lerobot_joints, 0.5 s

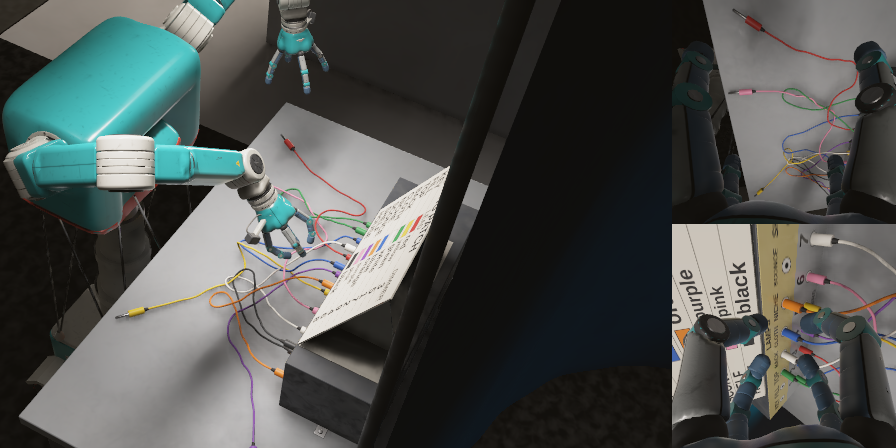R joints 127 40 -116 110 75 -50 -34, 521 -79 234, 63 6 -78, -59 69 -42, 40, tips 0 -27 123, 27 0 123, 0 27 123, -27 0 123. L joints 146 108 -119 137 113 -89 -82, 290 356 297, 16 0 -99, 69 71 11, 126, tips 0 73 123, 73 0 123, 0 -73 123, -73 0 123. Torso joints 466. Base. Camera 898 -1080 1513, -19 64 -74, 90 42 13
{"right_j1.pos": 127.2, "right_j2.pos": 40.4, "right_j3.pos": -115.5, "right_j4.pos": 109.8, "right_j5.pos": 75.3, "right_j6.pos": -49.8, "right_j7.pos": -34.1, "right_grip.pos": 32, "right_thumb_x.pos": 0.0, "right_thumb_y.pos": -26.6, "right_thumb_z.pos": 123.0, "right_index_x.pos": 26.7, "right_index_y.pos": 0.0, "right_index_z.pos": 122.8, "right_middle_x.pos": 0.0, "right_middle_y.pos": 26.7, "right_middle_z.pos": 123.2, "right_ring_x.pos": -26.7, "right_ring_y.pos": 0.0, "right_ring_z.pos": 123.0, "left_j1.pos": 146.4, "left_j2.pos": 108.1, "left_j3.pos": -118.9, "left_j4.pos": 137.3, "left_j5.pos": 113.3, "left_j6.pos": -89.0, "left_j7.pos": -82.5, "left_grip.pos": 100, "left_thumb_x.pos": 0.0, "left_thumb_y.pos": 73.0, "left_thumb_z.pos": 123.3, "left_index_x.pos": 73.0, "left_index_y.pos": 0.0, "left_index_z.pos": 123.3, "left_middle_x.pos": 0.0, "left_middle_y.pos": -72.8, "left_middle_z.pos": 123.4, "left_ring_x.pos": -72.8, "left_ring_y.pos": 0.0, "left_ring_z.pos": 123.3, "t1.pos": 465.7, "forward.pos": 0.0, "left.pos": 0.0, "turn_left.pos": 0.0}

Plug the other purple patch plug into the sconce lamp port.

{"right_j1.pos": 127.1, "right_j2.pos": 47.8, "right_j3.pos": -121.9, "right_j4.pos": 108.7, "right_j5.pos": 82.7, "right_j6.pos": -55.7, "right_j7.pos": -31.3, "right_grip.pos": 32, "right_thumb_x.pos": 0.0, "right_thumb_y.pos": -26.7, "right_thumb_z.pos": 122.9, "right_index_x.pos": 27.1, "right_index_y.pos": 0.0, "right_index_z.pos": 122.9, "right_middle_x.pos": 0.0, "right_middle_y.pos": 27.3, "right_middle_z.pos": 123.1, "right_ring_x.pos": -26.5, "right_ring_y.pos": 0.0, "right_ring_z.pos": 122.9, "left_j1.pos": 146.4, "left_j2.pos": 108.2, "left_j3.pos": -118.9, "left_j4.pos": 137.3, "left_j5.pos": 113.3, "left_j6.pos": -89.0, "left_j7.pos": -82.5, "left_grip.pos": 100, "left_thumb_x.pos": 0.0, "left_thumb_y.pos": 72.6, "left_thumb_z.pos": 123.0, "left_index_x.pos": 72.9, "left_index_y.pos": 0.0, "left_index_z.pos": 123.4, "left_middle_x.pos": 0.0, "left_middle_y.pos": -72.7, "left_middle_z.pos": 123.4, "left_ring_x.pos": -72.7, "left_ring_y.pos": 0.0, "left_ring_z.pos": 123.3, "t1.pos": 465.7, "forward.pos": 0.1, "left.pos": 0.0, "turn_left.pos": 0.0}
